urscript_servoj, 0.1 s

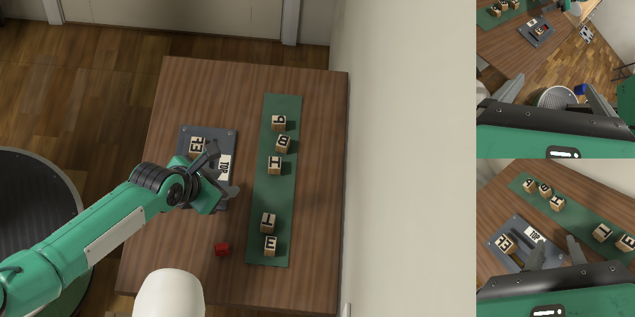R joints 104 78 -122 116 -111 29 22, 595 -370 68, 62 32 -71, 46 -89 0, 40. L joints 59 32 -39 107 -75 88 -7, 523 55 241, -18 -75 -63, -92 -9 38, 110. Torso joints 579. Base. Camera 425 -1118 1340, 14 52 -84, 97 -25 1
servoj([1.8140, 1.3539, -2.1279, 2.0177, -1.9428, 0.5052, 0.3769]) # right
rq_move(163) # right
servoj([1.0358, 0.5532, -0.6742, 1.8630, -1.3121, 1.5393, -0.1178]) # left
rq_move(0) # left
set_torso([0.579])
set_base([0.000, 0.000, 0.0000])

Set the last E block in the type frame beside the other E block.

servoj([1.7786, 1.3637, -2.0859, 2.0234, -2.1383, 0.5742, 0.6548]) # right
set_base([0.000, 0.000, 0.0002])
